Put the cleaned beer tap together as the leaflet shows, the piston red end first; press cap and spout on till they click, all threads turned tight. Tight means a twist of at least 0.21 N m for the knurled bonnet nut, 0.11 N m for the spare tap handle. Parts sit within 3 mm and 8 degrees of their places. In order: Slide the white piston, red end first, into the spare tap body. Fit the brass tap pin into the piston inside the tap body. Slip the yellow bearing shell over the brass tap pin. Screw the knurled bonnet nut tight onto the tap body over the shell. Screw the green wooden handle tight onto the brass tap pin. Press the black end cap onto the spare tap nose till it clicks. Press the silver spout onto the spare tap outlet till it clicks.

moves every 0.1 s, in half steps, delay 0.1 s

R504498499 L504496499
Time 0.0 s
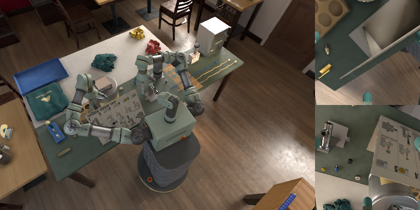C558 R485758454500600500411500454142t500418647i571541647m429541647e547719482 L400767422500600500589500546142t500582647i571459647m429459647e391734357

R504492499 L504492499
R504480499e497484500 L503480500e500484506
R503462500e497466500 L503462500e499466504
R501446499e497450500 L503444500e501448504
R503436497e499440496 L504434499e501440504
R503436497e499442496 L503436497e501442504
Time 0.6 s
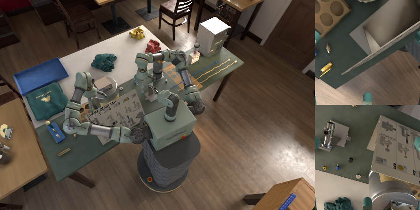C558 R485751454500600500411500455142t500418647i571541647m429541647e547711481 L400760422500600500589500546142t500582647i571459647m429459647e391726358

R504440499e499446499 L503440497e501446504
R503448500e499452501 L503446497e499450504
R503450500e499452501 L503448500e499450504
R503452500e497454503 L503450500e499452504
R504462499e497462506 L503462500e497460503
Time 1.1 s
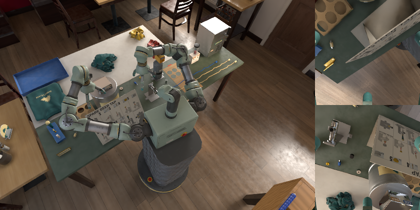C558 R485740454500600500411500454142t500418647i571541647m429541647e547701481 L400749422500600500589500546142t500582647i571459647m429459647e391716357

L504478499
hold
hold
hold
hold
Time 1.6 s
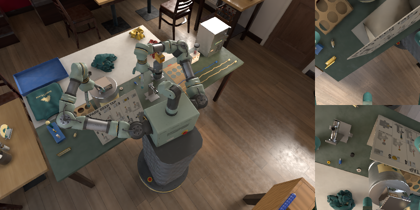C558 R485736454500600500411500454142t500418647i571541647m429541647e547697482 L400744422500600500589500546142t500582647i571459647m429459647e391711357

hold
R516500501t500505500i496498500m504498500 Lt500495500i495503500m505503500
R528508505t500512500i490494500m510494500 Lt500488500i489506500m511506500
R552520515i490494500m510494500 Lt500488500i490506500m510506500
R575530523t500509499i491495499m509495499 Lt500490500i491505500m509505500
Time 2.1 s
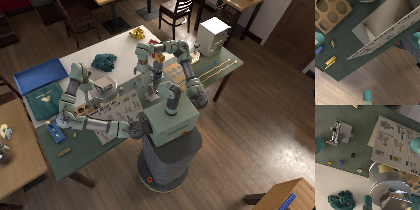C558 R488737455500600500411500454131t500426647i564537647m436537647e548697482 L400744422500600500589500546131t500574647i563463647m437463647e391711357

R596538530t500506500i491495500m509495500 Lt500494500i491506500m510505500
R609542535t500506500i490494500m510494500 Lt500495500i490506500m510506500
R615546537t500506500i490494500m510494500 Lt500495500i490505500m509506500
R615548537t500506500i490494500m510494500 Lt500494500i490505500m509506500
R616548536t500507500i490494500m510494500 Lt500493500i490506500m510506500
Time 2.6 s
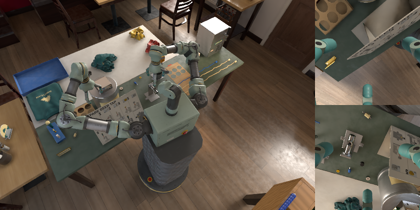C558 R509746462500600500411500455102t500437647i550529647m450529647e567705490 L400744422500600500589500546103t500563647i550471647m450471647e391711357

R616548536t500508500i490494500m510494500 Lt500492500i490506500m510505500
R616548536t500509500i490494500m510494500 Lt500491500i490506500m510506500
R616548539t500509500i490494500m510494500 Lt500491500i490506500m510506500
R616546539t500509500i489494500m511494500 Lt500491500i489506500m511506500
R615546540t500510500i489494500m511494500 Lt500490500i489506500m511506500
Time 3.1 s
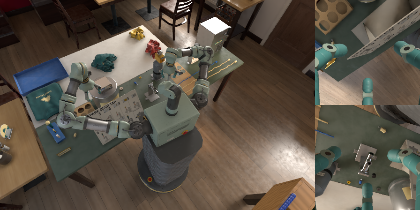C558 R536758471500600500411500454069t500451647i534519647m466519647e602717490 L400744422500600500589500546069t500549647i534481647m466481647e391711357

R615546540t500512500i489494500m511494500 Lt500488500i489506500m511506500
R613546542t500512500i490494500m510494500 Lt500488500i491506500m510506500
R613546542t500512500i495497500m505497500 Lt500487500i495503500m505503500
R613546539t500512500i496498500m504498500 Lt500487500i496502500m504502500
R613548536t500504500i498499499m502499499 Lt500495498i493504497m507504497
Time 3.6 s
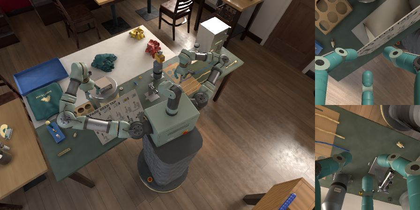C558 R558768480500600499411499454040t500467647i522513647m478513647e625724480 L400744422500600500589500546040t500533647i522487647m478487647e391711357

R612548532t500511496i483490492m517490492 Lt500483492i476514487m524514487
R605546527t500504500i499499500m501499500 Lt500495499i495503498m505503498
R595540523t500509497i491495496m509494496 Lt500485495i486508492m514508492
R572530518t500519492i482490488m518490488 Lt500505504i513492506m487492506
R550518512t500500501i506503502m494504502 Lt500505503
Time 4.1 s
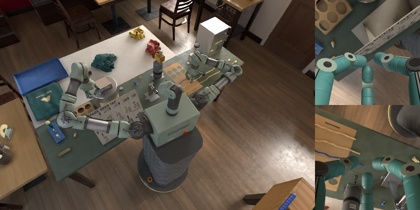C558 R581778486500600500411499454018t500479645i513507644m487507644e645731463 L401744422500600500589500546006t500516643i507496640m493496640e391711357

R524508507m489507505
hold
Rt500495502
R500498497i502502501
hold
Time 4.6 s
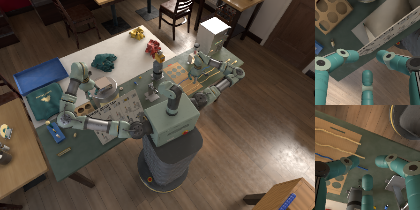C558 R586780488500600500411500454030t500477647i520511646m480512646e649733458 L400744422500600500589500546031t500524646i520488646m480488646e391711357

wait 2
R501496496 L501496496
R501494496 L501494496
hold
L501496496
hold
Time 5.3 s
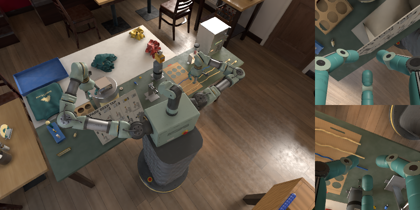C558 R586780487500600500411500454031t500476647i520512647m480512646e649733458 L401744422500600500589500546031t500524647i520488646m480488646e391711357

hold
B499502499
B495509496
B489520491
B483531486
B478541482
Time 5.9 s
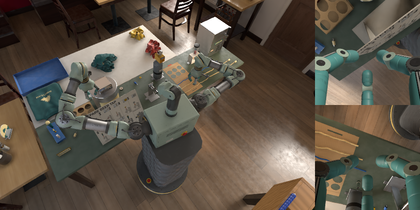C558 R585781481500600499410499457031t500476647i520512647m480512646e646733449 L398743419500600499590501544031t500524647i520488646m480488646e386711353

B473549479
B470555476
B469558475
B469559474
B470557475
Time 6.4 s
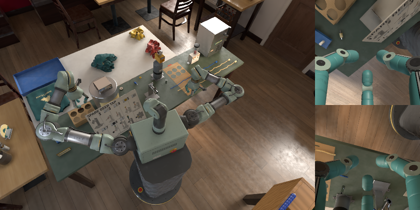C558 R575780448500600500407500464031t500476647i520512647m480512646e634733413 L383744403500600500593500536031t500524647i520488646m480488646e366711340

B472554476
B475547479
B479539483
B484529488
B490519492
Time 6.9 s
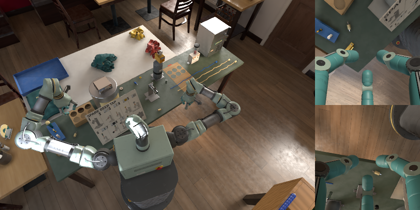C558 R564779424500600500404500471031t500476647i520512647m480512646e621733385 L370744392501600500596499529031t500524647i520488646m480488646e350711331

hold
hold
hold
hold
hold
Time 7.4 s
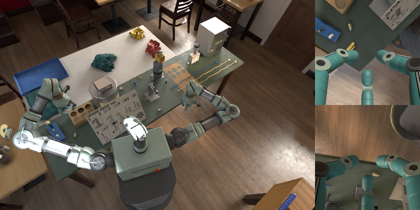C558 R565781423500600499404500472031t500476647i520512647m480512646e620733382 L370744393500600500596500529031t500524647i520488646m480488646e348711331

hold
hold
hold
hold
hold
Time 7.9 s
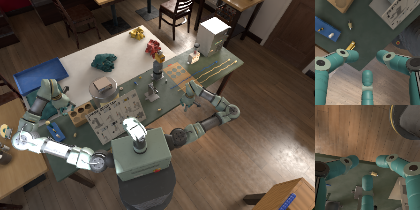C558 R564780422500600500404500472031t500476647i520512647m480512646e620733382 L369744391500600500596500529031t500524647i520488646m480488646e348711330

hold
hold
L492508494500496500500
L482524495500490500500
L463550494500480500500
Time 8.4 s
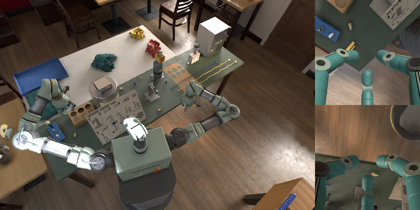C558 R564780422500600500404500472031t500476647i520512647m480512646e620733382 L369744392500600500595500530031t500524647i520488646m480488646e348711330

L448572494500470500500
L433592491500464500500
L425604490500458500500
L420608490502456501500
L420610490502456501500
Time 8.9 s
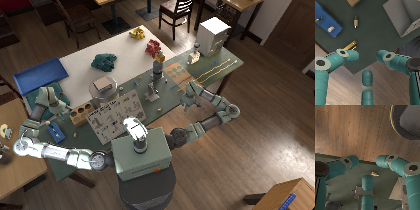C558 R564780422500600500404500472031t500476647i520512647m480512646e620733382 L354765391500600499584500555031t500524647i520488646m480488646e344724323

L422608491502456501500
L423610489500456500500
L422608491500456500500
L422610491502456501500
L422610491502456501500
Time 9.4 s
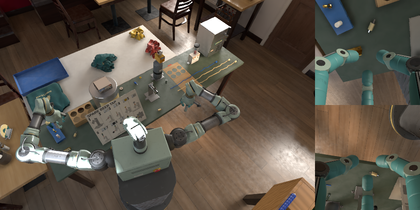C558 R564780422500600500404500472031t500476647i520512647m480512646e620733382 L337790389501600500561500579031t500524647i520488646m480488646e343735319

L425608490502458501500
L429600491502460501500
L435590492502464501500
L450570493500472500500
L465548495499480502500
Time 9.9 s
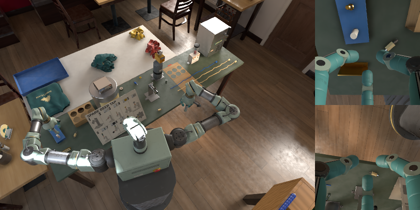C558 R564780422500600500404500472031t500476647i520512647m480512646e620733382 L322812388501600500535500594031t500524647i520488646m480488646e343743321

L482524498
L494508498
L501498498502498501500
hold
hold
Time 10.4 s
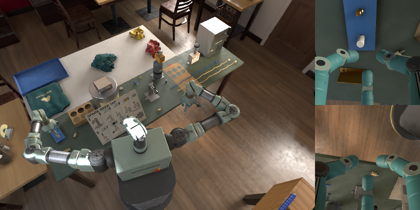C558 R564780422500600500404500472031t500476647i520512647m480512646e620733382 L319815387500600500530500595031t500524647i520488646m480488646e344744322

L495506497
L489520495
L484540492
L482554490
L484562492
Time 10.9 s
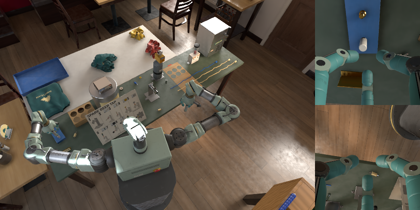C558 R564780422500600500404500472031t500476647i520512647m480512646e620733382 L317821387500600500530500595031t500524647i520488646m480488646e344746323

L490562493
L498552496
L501536498
L501518498
hold
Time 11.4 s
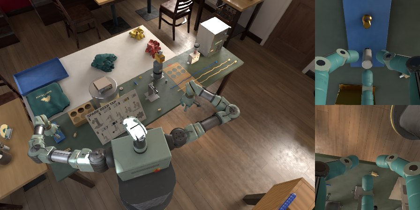C558 R564780422500600500404500472031t500476647i520512647m480512646e620733382 L315831386500600500530500595031t500524647i520488646m480488646e345751325

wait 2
Lt500496500i497502500m503502500
Lt500495500
Lt500495500i497502500m503502500
Lt500495500i497502500m504502500
Lt500495500i497502500m503502500
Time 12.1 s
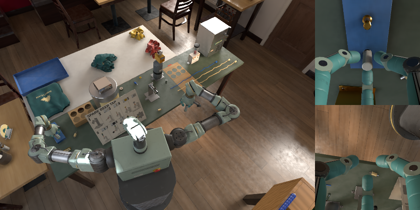C558 R564780422500600500404500472031t500476647i520512647m480512646e620733382 L315832386500600500530500595024t500519647i517490646m482490646e345751326

Lt500495500i497502500m504502500
Lt500495500i496502500m504502500
Lt500495500i496502500m504502500
Lt500495500i496502500m504503500
Lt500495498i494504497m506504497
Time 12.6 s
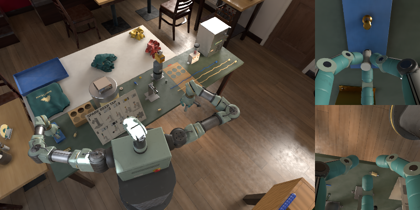C558 R564780422500600500404500472031t500476647i520512647m480512646e620733382 L315832386500600500530500595013t500512647i514492647m487492647e345751326

Lt500487492i483511489m518511489
Lt500478485i473516479m528516478
L501496498t500477484i471517477m529517476
L503488499
L501478498
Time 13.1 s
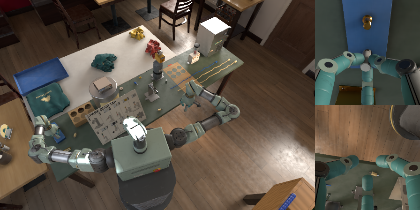C558 R564780422500600500404500472031t500476647i520512647m480512646e620733382 L315832386500600500530500595009t500510646i512493646m488493646e345751326

L502458497t500479486
L502442494m528516477
L506430480
L510428463
L517432432
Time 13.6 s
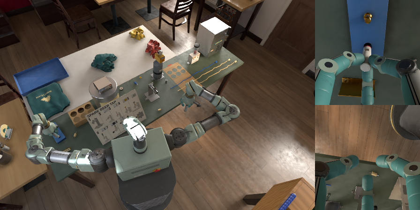C558 R564780422500600500404500472031t500476647i520512647m480512646e620733382 L316822385500600500530500595009t500510645i512493646m488493646e344746320

L522438406
L526442387
L529446378
L531446376
L531448376
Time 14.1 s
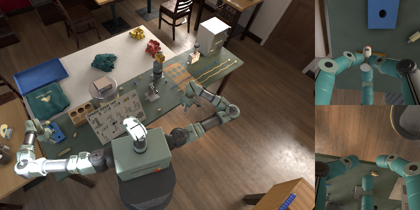C558 R564780422500600500404500472031t500476647i520512647m480512646e620733382 L320810366500600500530500595009t500510645i512493646m488493646e343739300

L529450382
L527456393
L520464417e528484427
L515474442
L508486470
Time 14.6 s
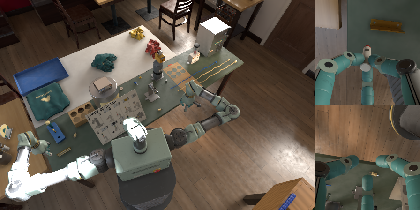C558 R564780422500600500404500472031t500476647i520512647m480512646e620733382 L326800340500600500530500595009t500510645i512493646m488493646e351732274

hold
Li472516478m529515478
hold
hold
hold
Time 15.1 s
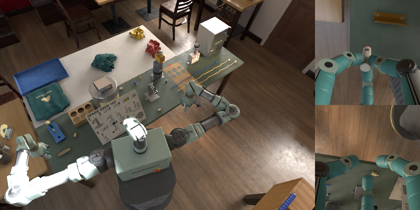C558 R564780422500600500404500472031t500476647i520512647m480512646e620733382 L326799338500600500530500595009t500510645i512493646m488493646e351732272

B500497500
B501491499
B502484498
B502478497
B502471497
B503465497
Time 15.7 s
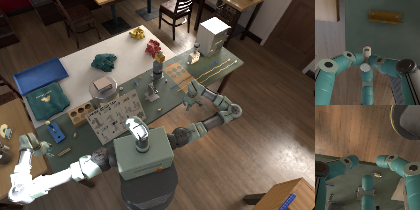C558 R571780425500600500404500472031t500476647i520512647m480512646e629733384 L333799341500600500531500595009t500510645i512493646m488493646e359732277

B504459496
B504454495
B504449495
B505444494
B506440494
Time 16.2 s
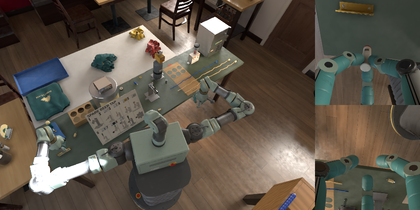C558 R591780431500600500404500474031t500476647i520512647m480512646e647733390 L352799351500600500532500595009t500510645i512493646m488493646e376732285

B506436493
B506433493
B506430493
B506428493
B506427492
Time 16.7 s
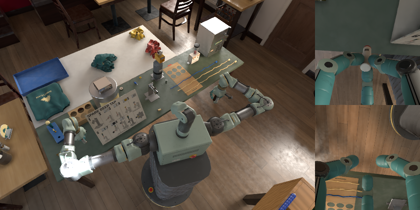C558 R630780442500600500403500476031t500476647i520512647m480512646e688733400 L388799368500600500535500594009t500510645i512493646m488493646e414732304

B506426492
B506426492
B506426493
Lt500480487i471516477m529515477 B506427493
B506429493
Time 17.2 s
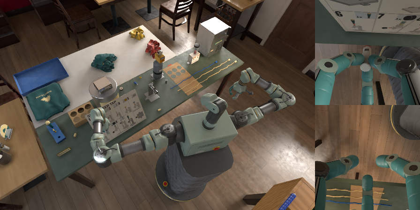C558 R669780452500600500402500479031t500476647i520512647m480512646e726733408 L426799385500600500537500593009t500510645i512493646m488493646e450732319

B506431492
B506434493
B506437494
B505441494
B505446494
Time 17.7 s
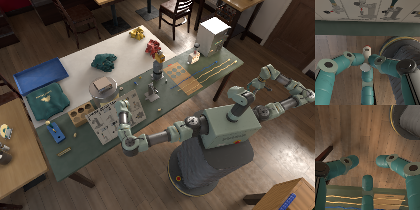C558 R702780459500600500402500481031t500476647i520512647m480512646e754733414 L458799398500600500539500592009t500510645i512493646m488493646e476732331

B504451495
B504456496
B503461496
B503467496
B503473497
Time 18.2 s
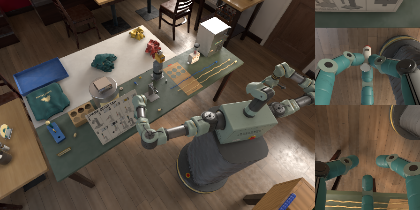C558 R730780465500600500401500483031t500476647i520512647m480512646e783733419 L484799409500600500541500591009t500510645i512493646m488493646e503732341

B502479498
B501486499
B500493499
hold
hold
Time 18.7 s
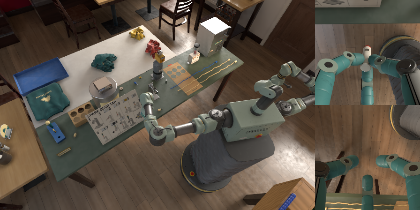C558 R739780466500600500401500484031t500476647i520512647m480512646e789733420 L493799412500600500542500591009t500510645i512493646m488493646e509732344

hold
hold
hold
hold
hold
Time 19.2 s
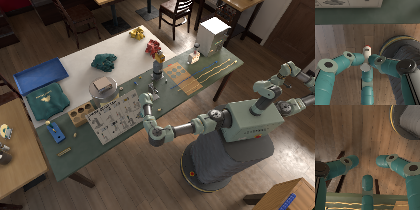C558 R738780466500600500401500484031t500476647i520512647m480512646e789733420 L492799412500600500542500591009t500510645i512493646m488493646e509732344

hold
hold
L503498499
L510500503501504498500
L522504509502508496500t500480488i471515477m530514477
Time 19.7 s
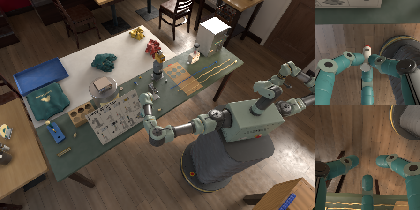C558 R738780466500600500401500484031t500476647i520512647m480512646e789733420 L492799412500600500542500591009t500510645i512493646m488493646e509732344

L538510517503514495500
L556516526504520493500
L578522537504528488500
L603524545506534483500
L635524553506540476500
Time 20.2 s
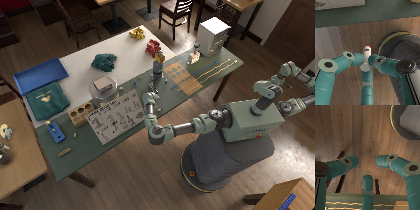C558 R738780466500600500401500484031t500476647i520512647m480512646e789733420 L501802416505600502552496586009t500510645i512493645m489493646e508733346

L663520558506544470500
L686510558505544464500
L697496558503538459500
L702480553501528453500
L694466547501516449500e492516599
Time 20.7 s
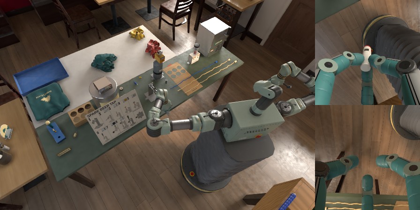C558 R738780466500600500401500484031t500476647i520512647m480512646e789733420 L536806429527596500573479565009t500510645i512493645m489493646e505737361

Re499498502 L676458542499502448500e499502587
Re499500502 L650454540501490449500e500488570
Re499504502 L623460536499480453500e501484550
Re498504504 L598466532502474456500e502484532
Re498504504 L578474528502472461500e503484521
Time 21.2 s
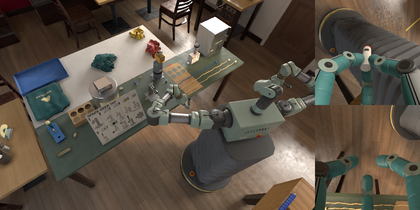C558 R738780466500600500401500484031t500476647i520512647m480512646e789733420 L577797439563578500559452565009t500510645i512493645m489493646e504736380

Re498504504 L562482527504472466500e501482516
Re498504504 L551490524505474469500e502482514
Re498504504 L542496519505476473500e503480517
L535502515506478476500e504480518
L529506513506480479500e504480522
